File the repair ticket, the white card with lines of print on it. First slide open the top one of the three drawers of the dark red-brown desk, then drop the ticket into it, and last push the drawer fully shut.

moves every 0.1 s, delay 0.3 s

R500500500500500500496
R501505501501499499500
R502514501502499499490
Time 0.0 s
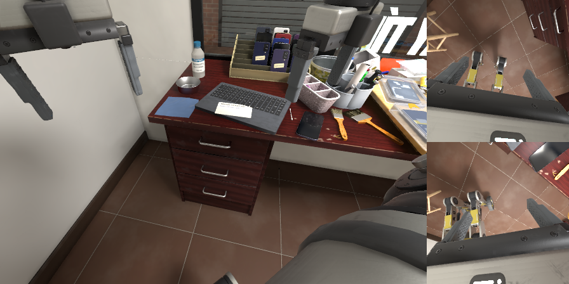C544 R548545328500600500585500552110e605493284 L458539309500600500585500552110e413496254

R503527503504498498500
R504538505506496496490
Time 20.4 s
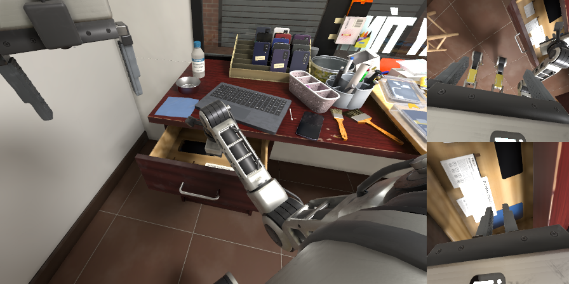C544 R507621361508594534522465591020e543600292 L458539309500600500585500552110e413496254

Re525485520
Re523483521
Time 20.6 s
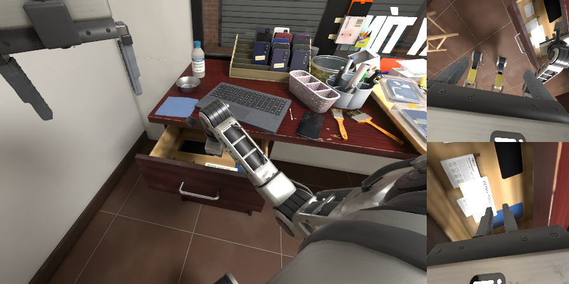C544 R507621361508594534522465591020e549597296 L458539309500600500585500552110e413496254

Re521482520
Re520480520
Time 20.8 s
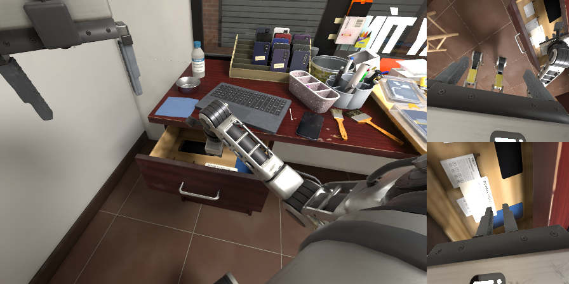C544 R507621361508594534522465591020e555594300 L458539309500600500585500552110e413496254

Re518478520
Re516477519
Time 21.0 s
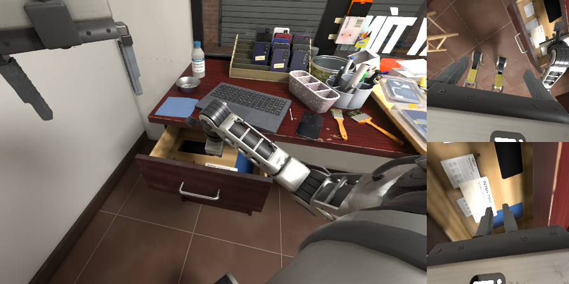C544 R507621361508594534522465591020e560590304 L458539309500600500585500552110e413496254

Re514476518
Re512476517
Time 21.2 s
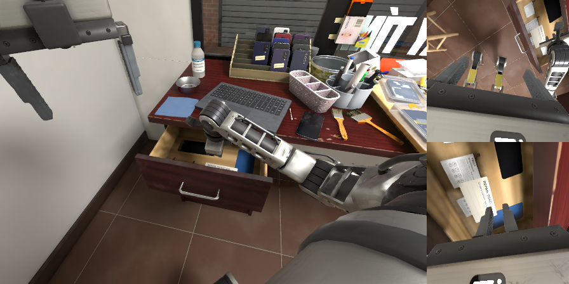C544 R507621361508594534522465591020e564586309 L458539309500600500585500552110e413496254

Re510476516
Re508475515
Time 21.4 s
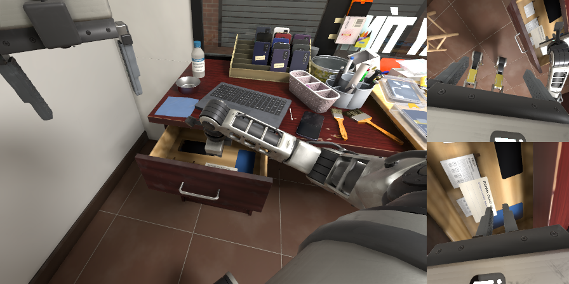C544 R507621361508594534522465591020e567580313 L458539309500600500585500552110e413496254

Re506475514
Re505476513
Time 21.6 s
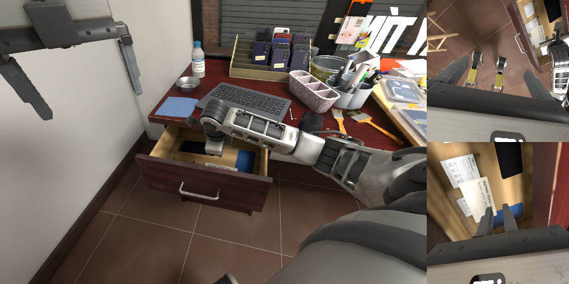C544 R507621361508594534522465591020e569575316 L458539309500600500585500552110e413496254

Re503476513
Re502476512
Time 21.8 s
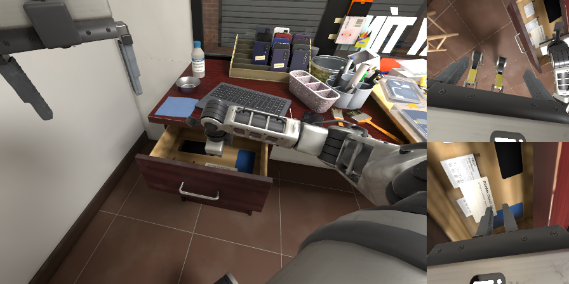C544 R507621361508594534522465591020e571570319 L458539309500600500585500552110e413496254

Re500476511
Re499476510
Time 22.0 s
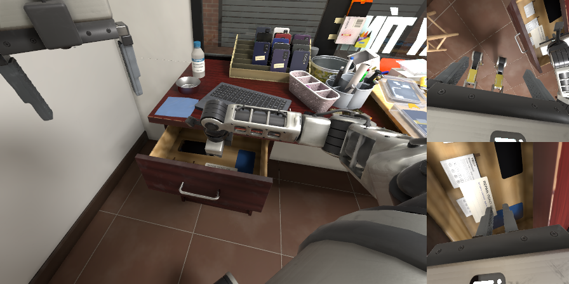C544 R507621361508594534522465591020e571565322 L458539309500600500585500552110e413496254

R500499500e498477509
R499492496500500500500e500484505
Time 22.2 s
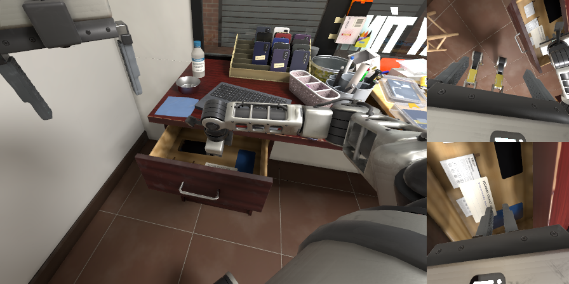C544 R507621361508594534522465591020e571559324 L458539309500600500585500552110e413496254

R498483490501500499500e501492502
R496472483503500499500e502491502
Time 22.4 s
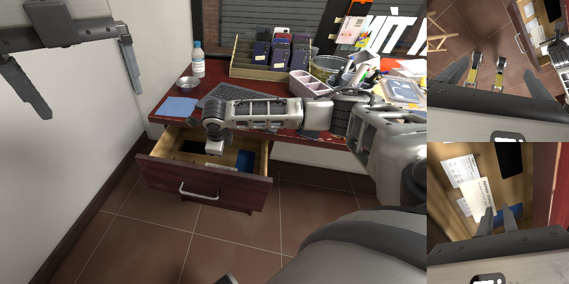C544 R507620361508594534522465591020e571554326 L458539309500600500585500552110e413496254

R494462477505500499500e501489503
R492462468506500499500e495487505
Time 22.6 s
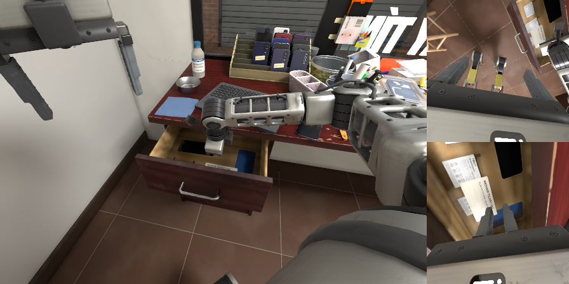C544 R506617359508594534522465591020e571553327 L458539309500600500585500552110e413496254

R489468460506500498500
R487479453505500498500
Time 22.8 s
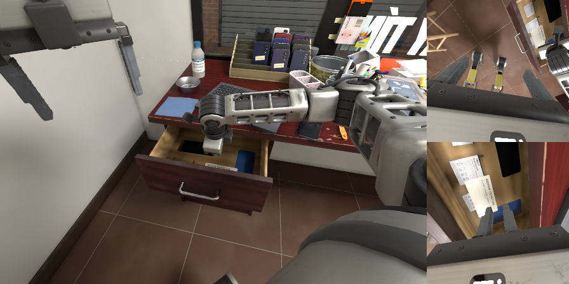C544 R505607353509592539522460589020e572550327 L458539309500600500585500552110e413496254

R485490450505500498500
R485505454507500498500e461505507
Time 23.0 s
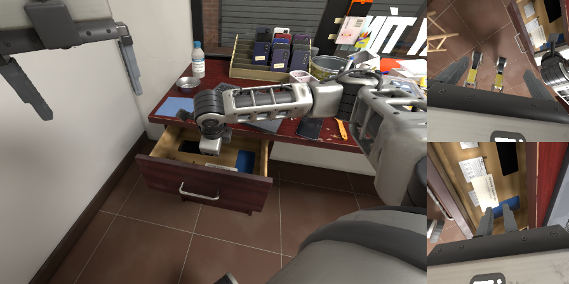C544 R503602346510590542521457588020e569548329 L458539309500600500585500552110e413496254

R486518461509500498500e455499507
R490531479511500497500e457499504
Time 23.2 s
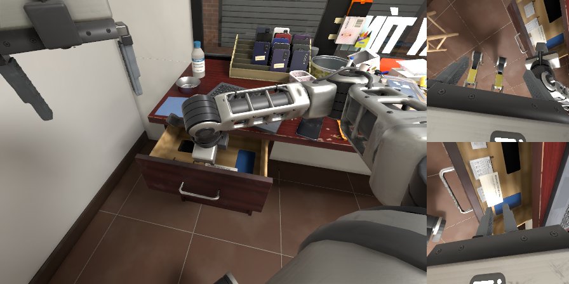C544 R500599335511588546521453586020e563550330 L458539309500600500585500552110e413496254

R494541495513500497500e464510498
R497537502511500498500
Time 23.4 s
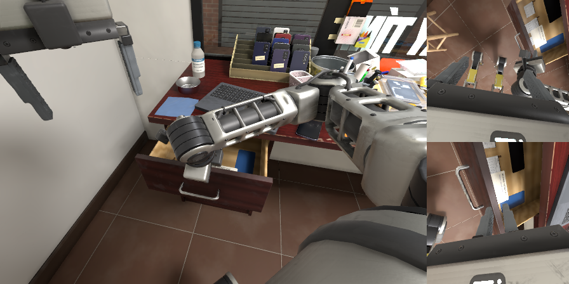C544 R497603327512585552520447582020e554550332 L458539309500600500585500552110e413496254

R498525502507500498500
R499512501503500499500
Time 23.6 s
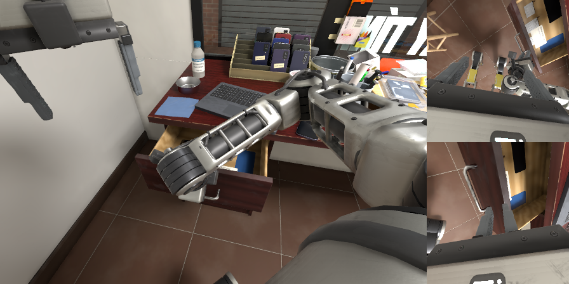C544 R495612325514579560518438577020e546551332 L458539309500600500585500552110e413496254

R500505500
R500501500
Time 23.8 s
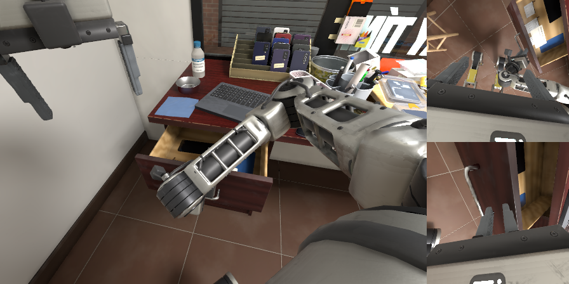C544 R495617326516575565518434573020e542555330 L458539309500600500585500552110e413496254

hold
R500500501500500500500
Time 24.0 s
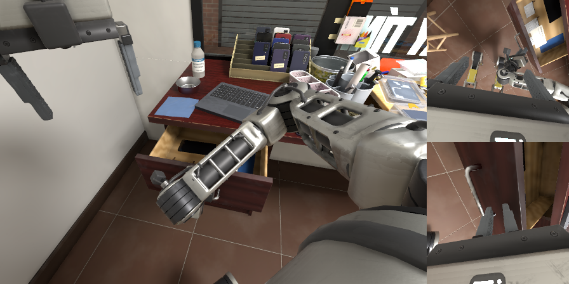C544 R495618326516574565517433572020e542556330 L458539309500600500585500552110e413496254

R502500509503500499500
R505500520506500498500
R508501534510500498500
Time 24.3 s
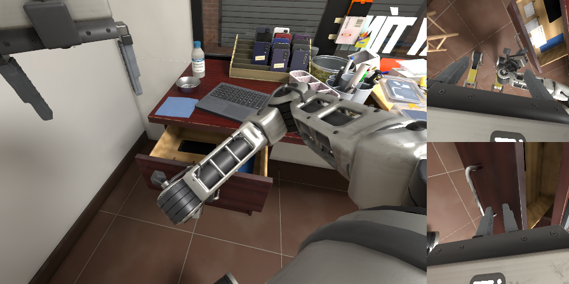C544 R495619326516574565517433572020e542556330 L458539309500600500585500552110e413496254

R511502550515500497500
R513502558517500496500e508491503
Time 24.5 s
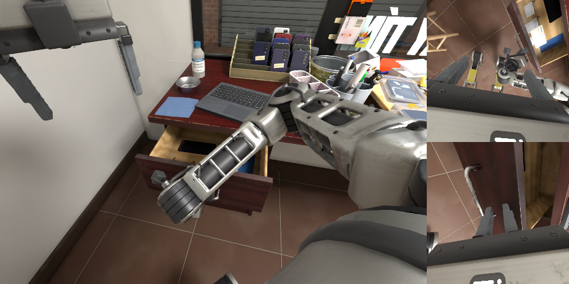C544 R495619329516572568516430570019e543555331 L458539309500600500585500552110e413496254

R513502560517500496500e506493502
R513502560518501496500e504497501
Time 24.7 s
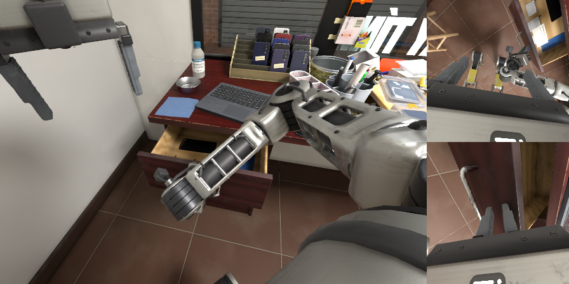C544 R497619336517566573515425565019e545554331 L458539309500600500585500552110e413496254

R513502560518500497500e502500500
R513501557517500497500e500501500
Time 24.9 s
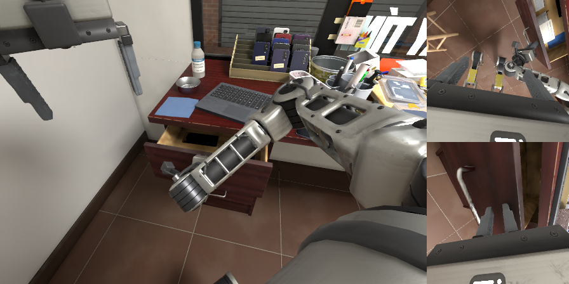C544 R500619348519556580512417555020e546552331 L458539309500600500585500552110e413496254

R512501553515500496500
R509501542512500497500e500509497
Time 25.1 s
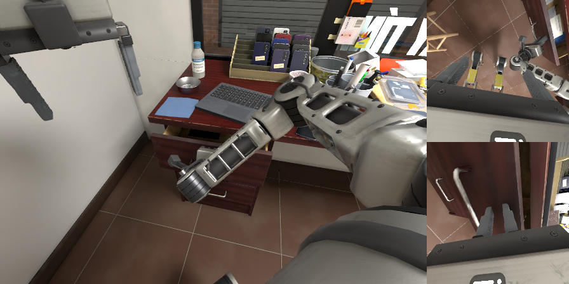C544 R503620360521544587510410543020e546553331 L458539309500600500585500552110e413496254

R506501530508500498500e504511496
R504500520504500499500
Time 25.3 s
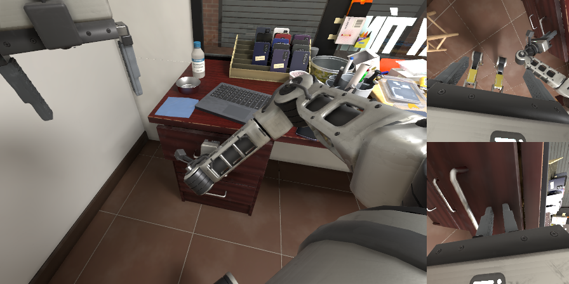C544 R506620374522530593507405529020e545553331 L458539309500600500585500552110e413496254

R503500515502500500500
R503500513501500500500
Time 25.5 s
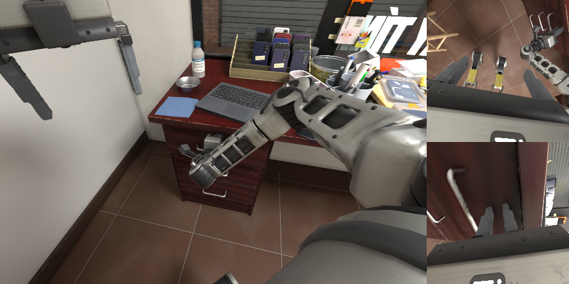C544 R507620379522524594506403524020e546556330 L458539309500600500585500552110e413496254

R503500512
R502500509
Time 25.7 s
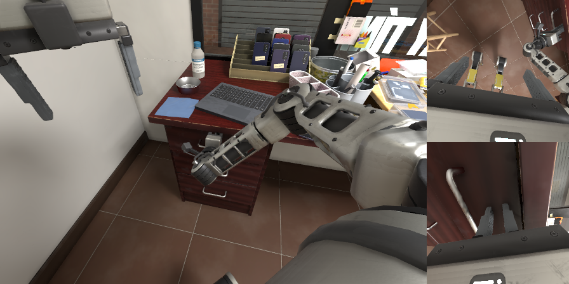C544 R508620383523522595505402521020e546557330 L458539309500600500585500552110e413496254

R502500507500500500500
hold
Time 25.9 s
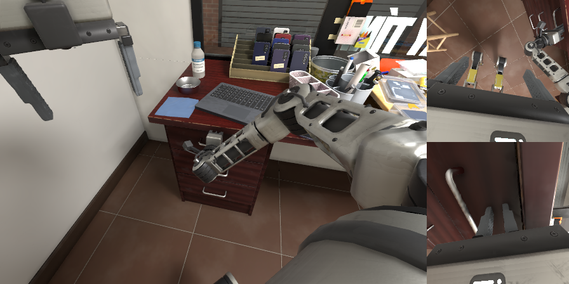C544 R509620385523521595505402520020e546557330 L458539309500600500585500552110e413496254

hold
R500500499
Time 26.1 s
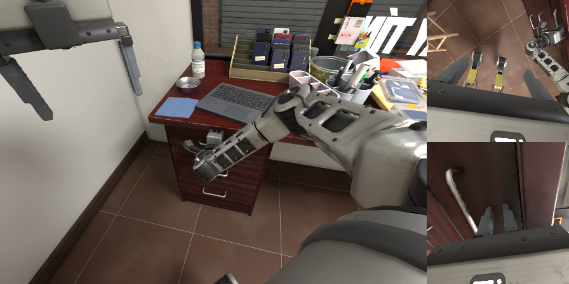C544 R509620385523521595505402520020e546557330 L458539309500600500585500552110e413496254

R498500490499500500503
R494501475499500500500
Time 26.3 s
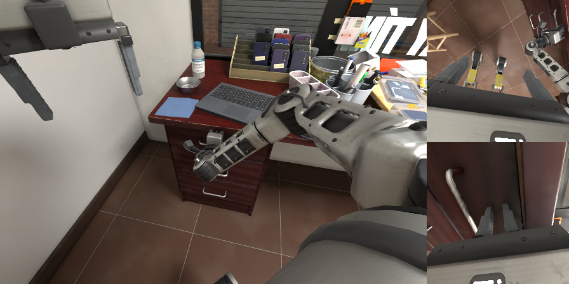C544 R509620385522520595505402520020e546557330 L458539309500600500585500552110e413496254

R491501462
R489501455
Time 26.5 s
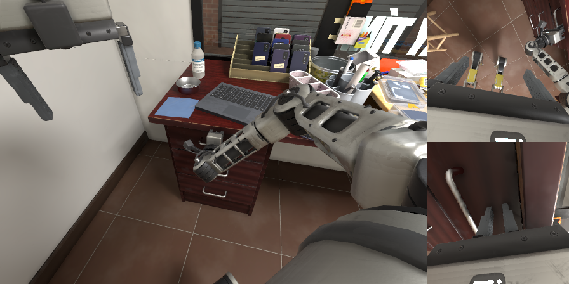C544 R509620383523521595505402520022e546557330 L458539309500600500585500552110e413496253

R489500453e487509496
R490500455
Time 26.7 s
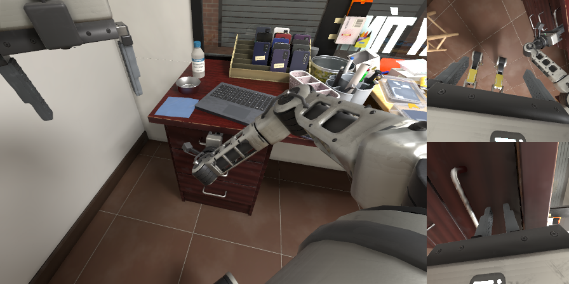C544 R507620378523521595505402520023e546558329 L458539309500600500585500552110e413496254

R490500460500500500540e484509495
R492501470500500500540e473496498
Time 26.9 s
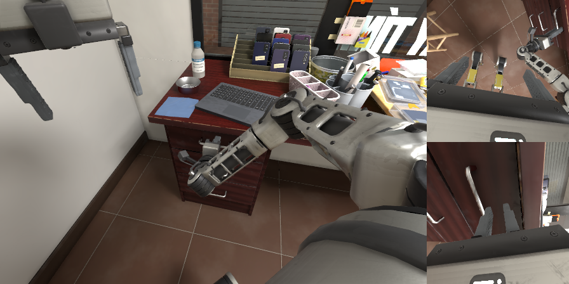C544 R504620365523521595505402521023e543560328 L458539309500600500585500552110e413496254

R496501481500500500540e463482501
R498499492501501500517e473484501
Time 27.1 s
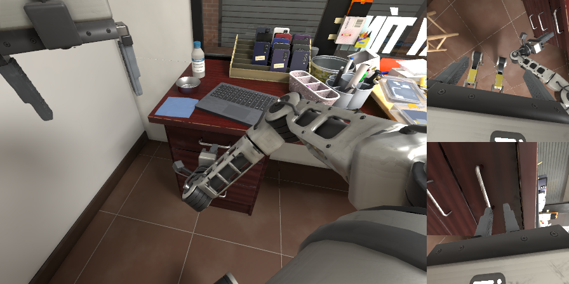C544 R503620359522521595505402521024e540562327 L458539309500600500585500552110e413496254

R500499498e490494500
hold
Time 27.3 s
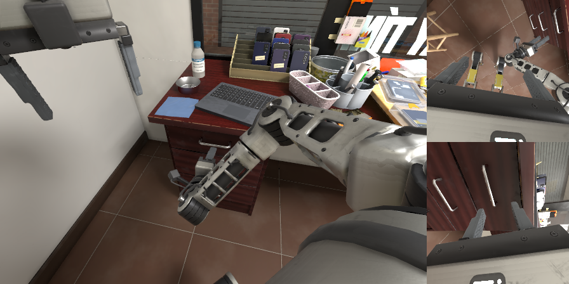C544 R501620352522521595505402521068e532559328 L458539309500600500585500552110e413496254

hold
R500500500
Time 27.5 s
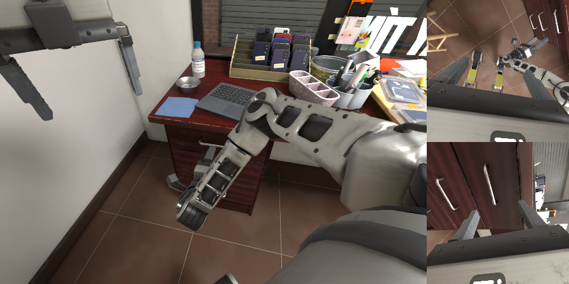C544 R501620351523521595505402520080e530557328 L458539309500600500585500552110e413496254

hold
hold
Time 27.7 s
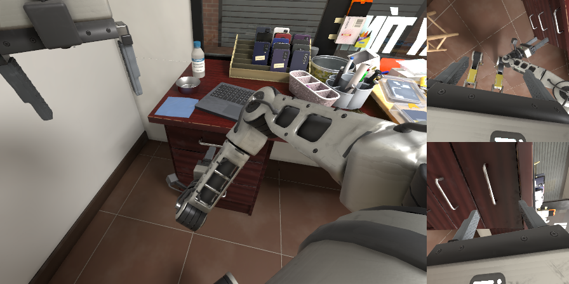C544 R501620352523521595505402520080e530557328 L458539309500600500585500552110e413496254

hold
hold
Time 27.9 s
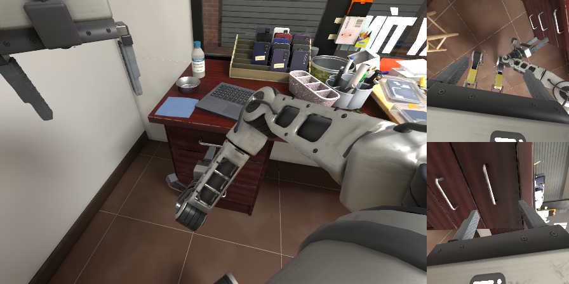C544 R501620351523521595505402520080e530557328 L458539309500600500585500552110e413496254

hold
hold
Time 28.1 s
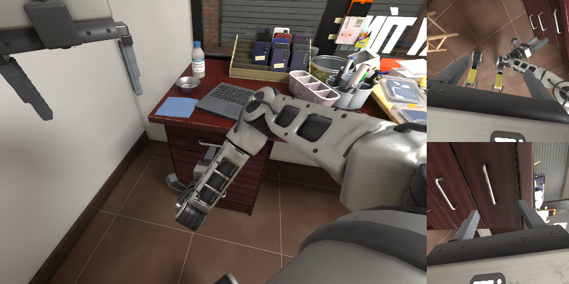C544 R501620351523521595505402520080e530557328 L458539309500600500585500552110e413496254

hold
hold
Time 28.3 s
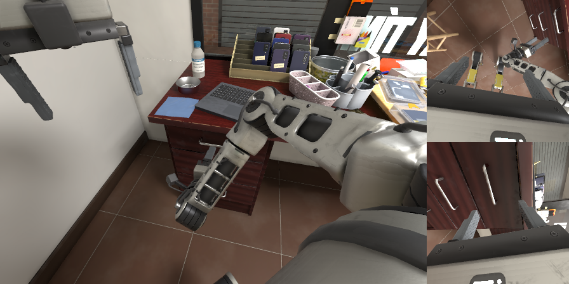C544 R501620351523521595505402520080e530557328 L458539309500600500585500552110e413496254

done
